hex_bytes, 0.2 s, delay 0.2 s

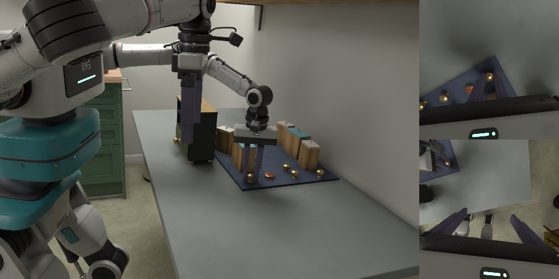R -27 237 690, 0 100 0, -9 0 -100, 128. L 159 470 916, 0 100 0, -100 0 6, 24. Base. Camera 497, 2 36 93, 100 -6 0

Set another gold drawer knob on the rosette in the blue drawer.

800800800800800800000801800767800800800E8D800800800
